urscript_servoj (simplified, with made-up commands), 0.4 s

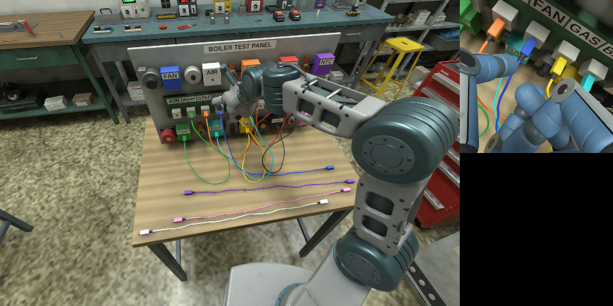R joints 38 -86 13 93 13 35 120, 597 259 242, 54 34 -77, 21 -94 -27, 6, tips 0 -39 157, -23 0 98, 0 -14 135, -2 0 151. Torso joints 588. Base. Head 9 50. Camera 16 176 697, 64 10 -76, 15 -99 0
servoj([0.6594, -1.5041, 0.2347, 1.6147, 0.2247, 0.6054, 2.0968])
rq_move(245)
set_thumb([0.000, -0.039, 0.157])
set_index([-0.023, 0.000, 0.098])
set_middle([0.000, -0.014, 0.135])
set_ring([-0.002, 0.000, 0.151])
set_torso([0.588])
set_base([0.000, 0.000, 0.0000])
set_head([0.1550, 0.8642])

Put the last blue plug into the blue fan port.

servoj([0.7425, -1.7273, 0.0410, 1.8970, 0.5554, 0.5794, 2.2820])
rq_move(238)
set_middle([0.000, -0.010, 0.140])
set_ring([0.002, 0.000, 0.149])
set_base([0.000, 0.000, -0.0003])
set_head([0.1540, 0.8638])
